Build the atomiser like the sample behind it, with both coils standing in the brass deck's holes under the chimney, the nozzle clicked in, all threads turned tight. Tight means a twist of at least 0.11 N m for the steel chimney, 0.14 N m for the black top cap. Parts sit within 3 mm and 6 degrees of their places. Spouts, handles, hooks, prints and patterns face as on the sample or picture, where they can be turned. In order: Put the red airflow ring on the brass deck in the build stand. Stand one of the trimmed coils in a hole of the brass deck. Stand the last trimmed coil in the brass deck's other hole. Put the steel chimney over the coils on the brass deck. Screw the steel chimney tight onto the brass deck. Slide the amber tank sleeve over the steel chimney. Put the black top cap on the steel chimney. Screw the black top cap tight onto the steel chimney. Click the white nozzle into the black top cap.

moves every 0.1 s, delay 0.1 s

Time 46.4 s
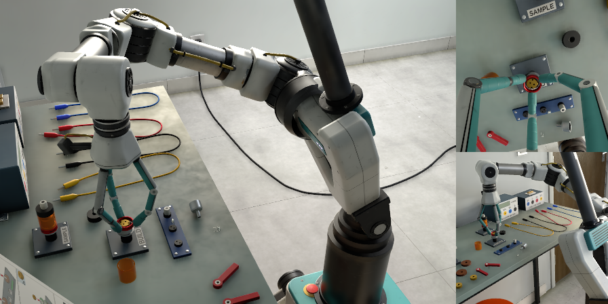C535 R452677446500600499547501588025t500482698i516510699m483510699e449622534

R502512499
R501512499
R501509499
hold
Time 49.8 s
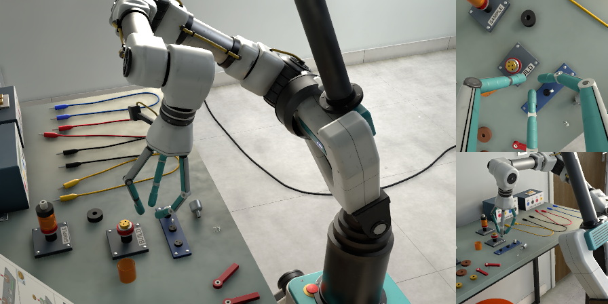C535 R464674452473596496583526549023t500481699i515509699m485509699e456606539

R528505511485530513500t500501500i500499500m500500501
R526508510486526512500m496502502
R518511506490518508500i508505503m492505503
R510513503494510504500
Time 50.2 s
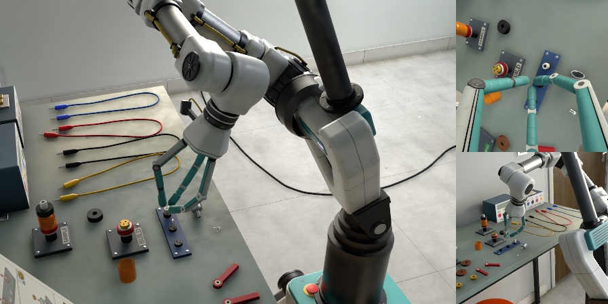C535 R473675457453588494588547507014t500486699i511506698m489506699e464597537

R504510501
hold
hold
hold
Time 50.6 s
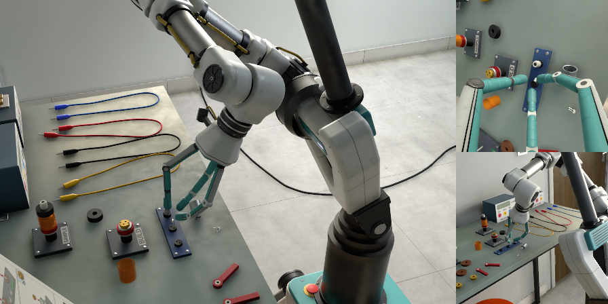C535 R475679458450586493586550497019t500484699i514508699m486508700e465596535

hold
R499503499t500502500i498499500m502499499
R497507499t500503499i495497498m506497498
R495510498t500512496i484491494m517491494e496504501
R495509498t500502500i498499500m502499500e496505500
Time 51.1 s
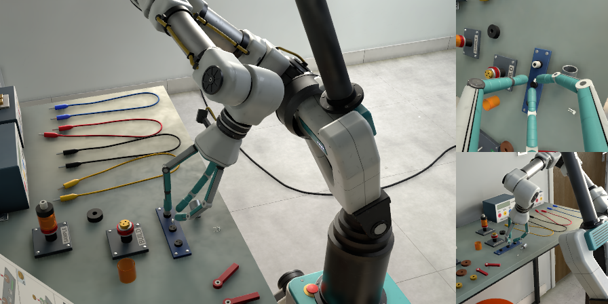C535 R475680458450586493587550497015t500486699i512507699m488507699e464597534

R496507499t500508498i491495497m509495497e496504502
R498506499t500495503i506504503m493504503
R499505499t500495502
R500504499
